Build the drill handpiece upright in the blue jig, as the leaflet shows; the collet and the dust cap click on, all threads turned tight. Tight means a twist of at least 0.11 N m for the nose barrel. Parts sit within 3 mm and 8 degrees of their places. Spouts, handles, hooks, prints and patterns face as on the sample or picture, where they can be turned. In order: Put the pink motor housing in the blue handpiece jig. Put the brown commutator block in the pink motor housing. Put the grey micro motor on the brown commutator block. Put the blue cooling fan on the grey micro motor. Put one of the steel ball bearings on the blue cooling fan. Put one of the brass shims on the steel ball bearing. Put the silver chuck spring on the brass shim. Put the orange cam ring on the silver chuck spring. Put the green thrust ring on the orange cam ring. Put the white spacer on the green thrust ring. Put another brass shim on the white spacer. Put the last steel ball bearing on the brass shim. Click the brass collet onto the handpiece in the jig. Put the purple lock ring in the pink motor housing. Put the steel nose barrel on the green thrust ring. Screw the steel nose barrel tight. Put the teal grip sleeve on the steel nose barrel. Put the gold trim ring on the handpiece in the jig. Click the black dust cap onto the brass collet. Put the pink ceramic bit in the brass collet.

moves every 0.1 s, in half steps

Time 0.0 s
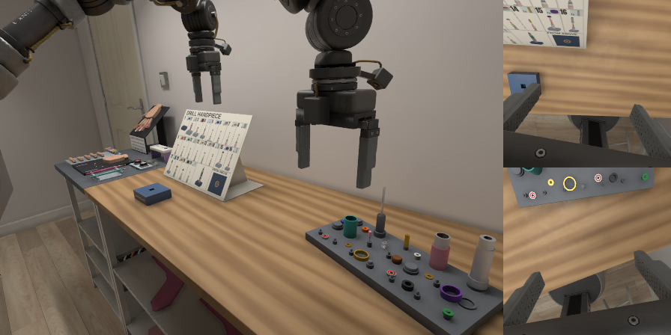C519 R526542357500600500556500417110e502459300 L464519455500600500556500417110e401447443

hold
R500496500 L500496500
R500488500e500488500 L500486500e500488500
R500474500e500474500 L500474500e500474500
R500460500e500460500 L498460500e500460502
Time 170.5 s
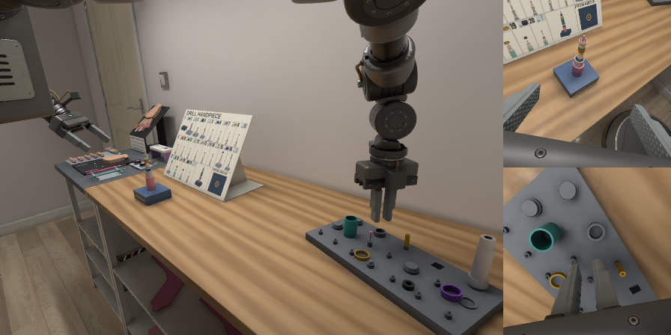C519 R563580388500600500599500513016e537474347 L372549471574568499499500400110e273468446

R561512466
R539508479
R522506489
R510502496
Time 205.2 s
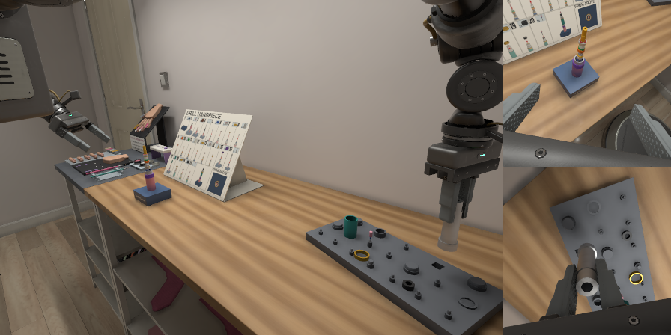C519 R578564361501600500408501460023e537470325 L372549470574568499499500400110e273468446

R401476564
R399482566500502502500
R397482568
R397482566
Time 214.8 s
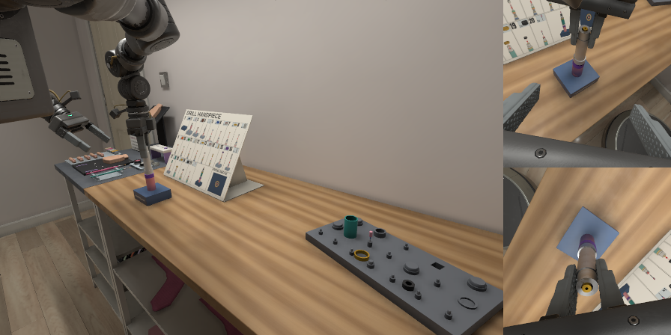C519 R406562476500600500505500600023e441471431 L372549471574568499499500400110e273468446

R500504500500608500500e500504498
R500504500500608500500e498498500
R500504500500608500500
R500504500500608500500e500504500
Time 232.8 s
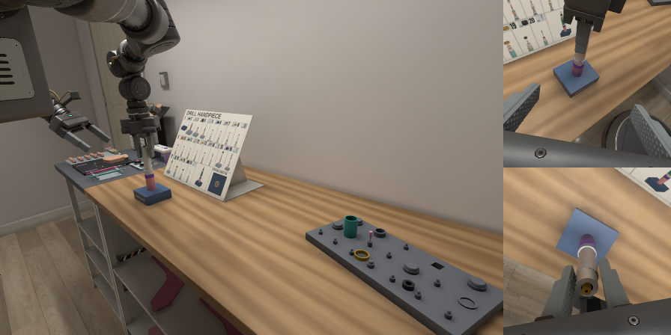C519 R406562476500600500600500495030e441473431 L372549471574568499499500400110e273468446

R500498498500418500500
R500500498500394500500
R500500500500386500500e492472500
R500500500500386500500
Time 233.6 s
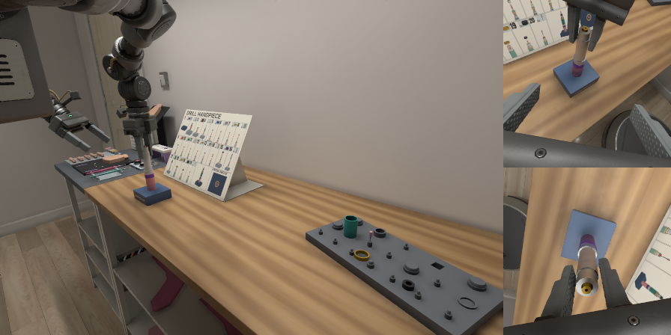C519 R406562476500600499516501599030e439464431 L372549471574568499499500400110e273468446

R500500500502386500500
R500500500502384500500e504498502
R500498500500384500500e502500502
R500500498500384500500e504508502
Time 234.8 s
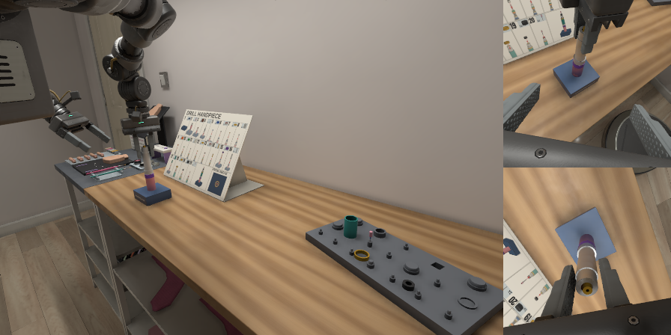C519 R405562476500600500419500441030e439464431 L372550471574568499499500400110e273468446

R500498500500384500500e500500502
R500500498500386500500e500502500
R500498500500384502500e502500500
R500500500500386502500e502502500
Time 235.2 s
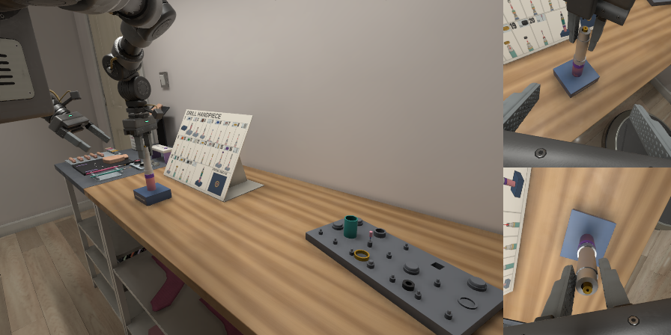C519 R406562476500600500484500401030e439464431 L372549471574568499499500400110e273468446

R500500500500384500500e498498502
R500500498500398500500
R500500500500426500500
R500500500500456500500
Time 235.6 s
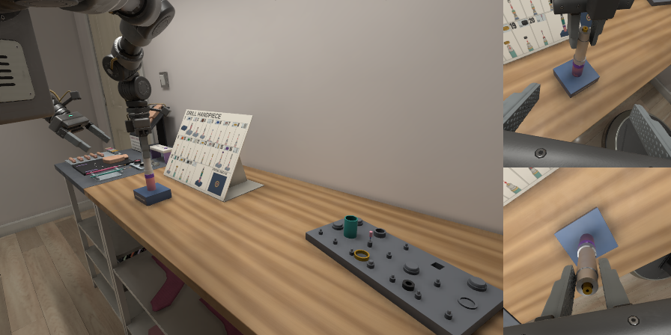C519 R406562476500600499550500413030e438463431 L372549471574568499499500400110e273468446

hold
hold
hold
R502500500500500500471
hold
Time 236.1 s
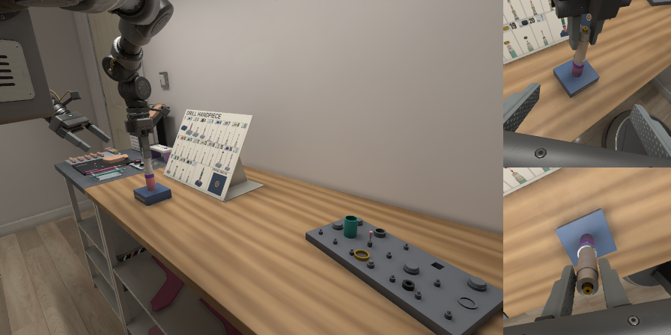C519 R406562476500600499557500418029e438462431 L372549471574568499499500400110e273468446

hold
hold
hold
hold
R500502498500516500500
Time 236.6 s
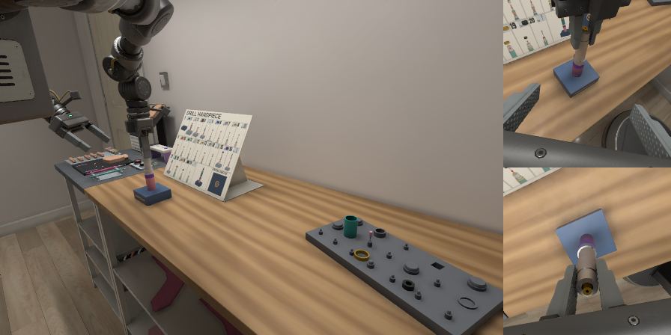C519 R406562476500600499556500417023e438462431 L372549471574568499499500400110e273468446

R500506498500536500500
R500506500500570500500
R500506500500598500500
R500506500500614500500
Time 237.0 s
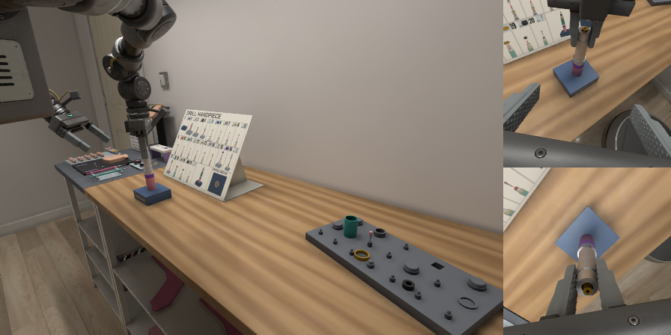C519 R406562476500600500509500400023e439465431 L372549470574568499499500400110e273468446

R500506500500620500500
R500506500500620500500
R500506500500622500500
R500506500500620502500e508524500
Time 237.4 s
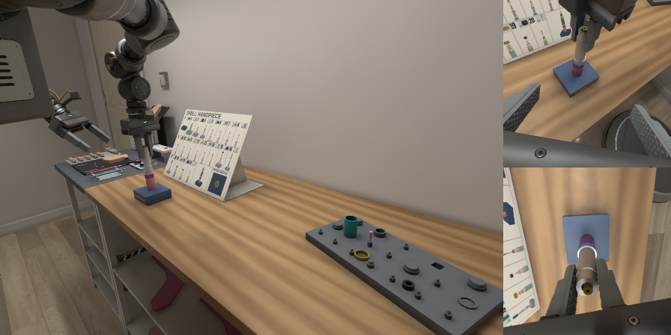C519 R406562476500600500434500425023e440471431 L372549470574568499499500400110e273468446

R500506500500620502500e506512500
R500506500498620502500e502504498
R500506500498622500500
R500506500498620500500e498506500
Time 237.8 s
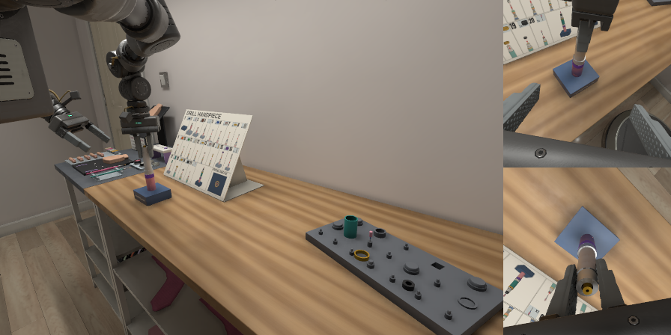C519 R406562476500600500400500496023e441472431 L372549470574568499499500400110e273468446

R500506498500620500500e502500502
R500506498500618500500e500500502
R500506500500618500500e500504498
R500506500498620500500e494504498
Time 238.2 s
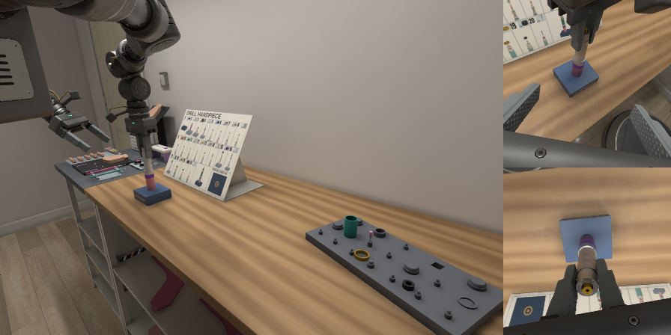C519 R406562476500600500428500569023e441472431 L372549470574568499499500400110e273468446

R500506500498620500500e496502498
R500506500500620500500e500504500
R500506500500620500500e500506500
R500506500500620500500e498502500
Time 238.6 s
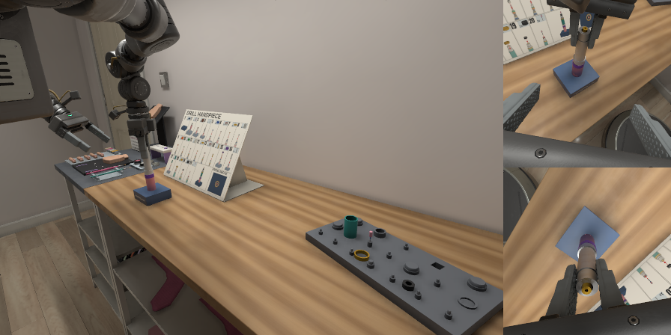C519 R406563476500600500500500600023e441472431 L372549470574568499499500400110e273468446

R500506500500620500500e498504500
R500506500500620500500e500506498
R500506500500616502500e504502500
R500506500500598502500
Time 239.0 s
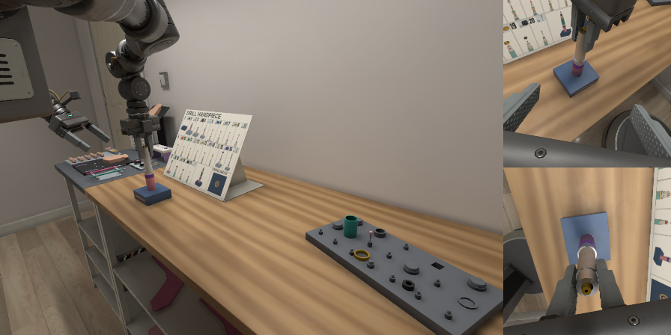C519 R406563476500600500571500571023e440472431 L372549471574568499499500400110e273468446

R500506500500574500500e498500500
R500506500500560500500
R500506500500558500500
R500506500500558502500e504504502
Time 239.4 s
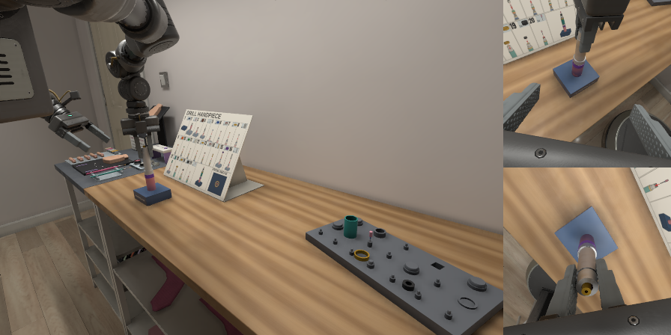C519 R406563476500600500593500536023e440473431 L372549471574568499499500400110e273468446

R500506500500558502500
R500506500500556500500
R500506500500552500500
R500506500500536500500
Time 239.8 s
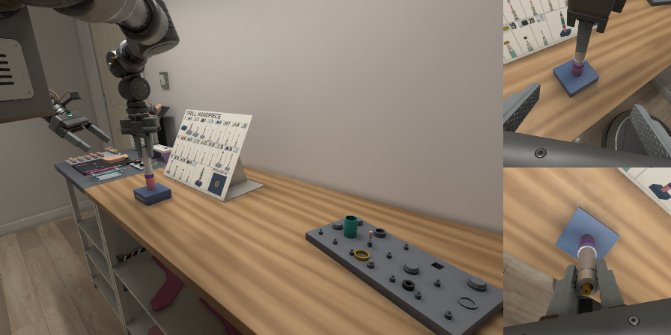C519 R406563476500600500600500504023e440474431 L372549470574568499499500400110e273468446

hold
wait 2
R500502500
R500500500
hold
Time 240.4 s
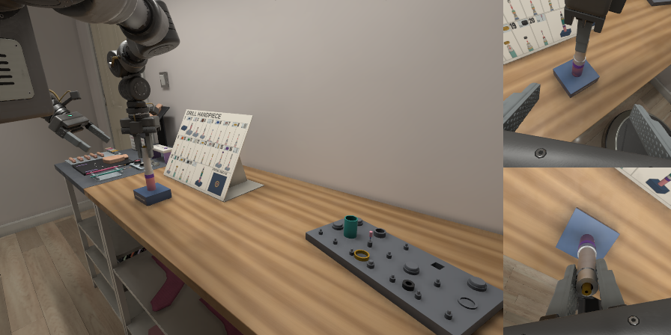C519 R406563476500600500600500497023e441474431 L372549471574568499499500400110e273468446

hold
hold
R500500500500500500510
R500500500500500500507
hold
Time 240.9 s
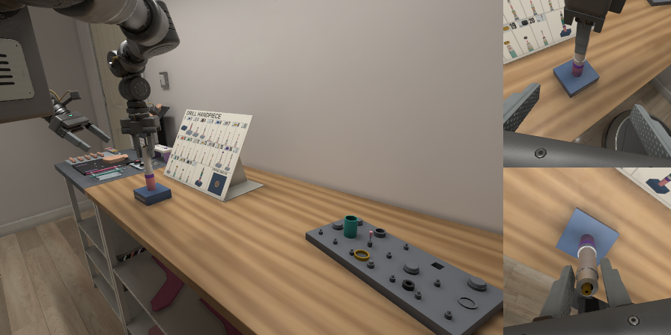C519 R406563476500600500600500497033e441474431 L372549471574568499499500400110e273468446

hold
R500500498500492500500
R500500498500478500500
R500498500500450502500e500486504
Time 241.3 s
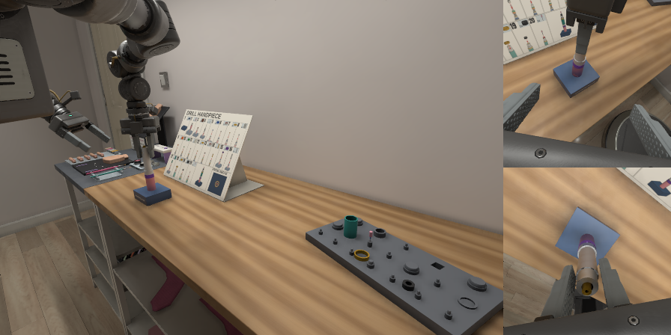C519 R406563476500600500600500500030e441474431 L372549471574568499499500400110e273468446

R500498500500418502500
R500498500500394500500
R500500500500386500500e490472502
R500500502502384500500
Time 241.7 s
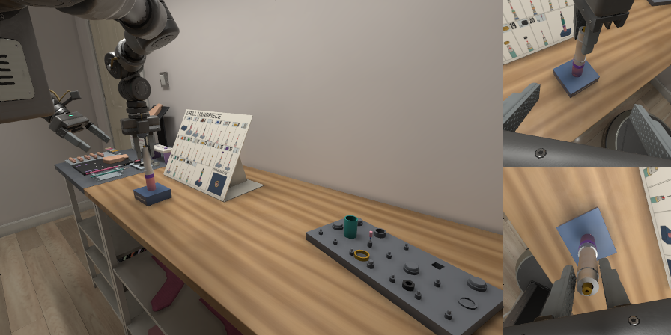C519 R405563476500600499578501562030e440469431 L372549471574568499499500400110e273468446

R500500500502384500500
R500500498500384500500
R500500500500384500500e494488502
R500500500500384500500
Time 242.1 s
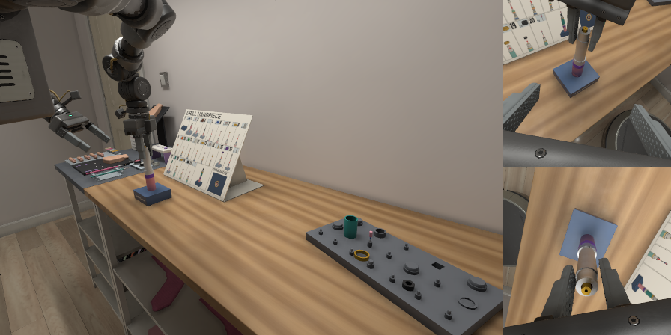C519 R406563476500600500510500599030e438465431 L372549471574568499499500400110e273468446

R500500500500384502500e504502502
R500500498500400500500e504504502
R502500500500426500500
R500500500500458500500
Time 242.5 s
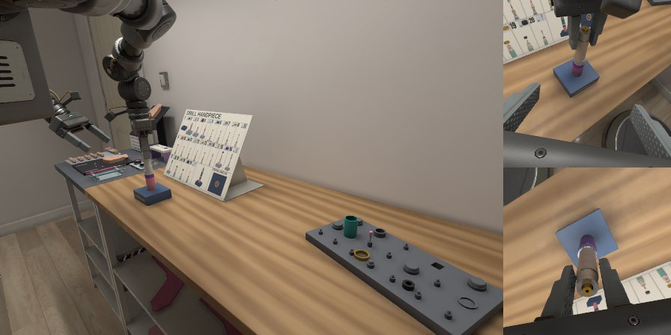C519 R406563476500600499446500584030e439465431 L372550471574568499499500400110e273468446

R500496500500482500500
hold
hold
R500500500502500500470
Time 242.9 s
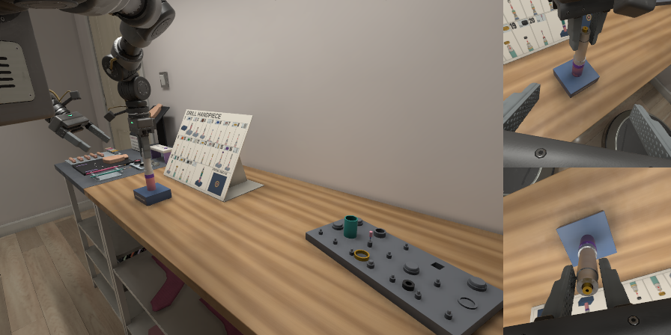C519 R405562476500600499439500579030e438464431 L372549471574568499499500400110e273468446

hold
hold
hold
hold
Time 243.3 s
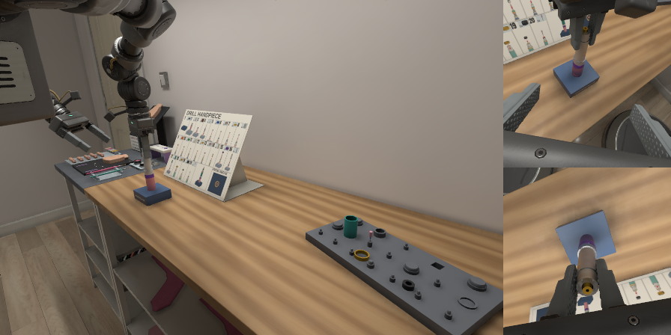C519 R405562476500600500439500579023e439464431 L372549471574568499499500400110e273468446

hold
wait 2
R500504500498516500500
R500506500498532500500
R500508500500546500500
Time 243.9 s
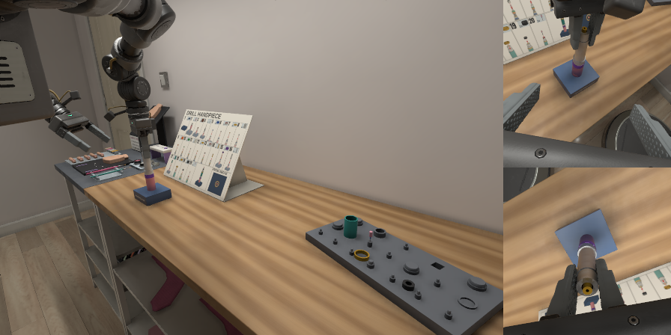C519 R405562476500600500450500587023e438465431 L372549470574568499499500400110e273468446

R502508498500552502500
R502508500500544502500
R500500502500490500500
hold
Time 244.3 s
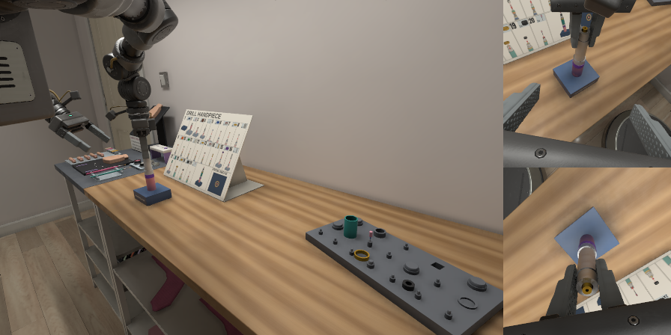C519 R406562476500600500460500591023e440467431 L372549471574568499499500400110e273468446

hold
hold
hold
hold
R500504500500512500500
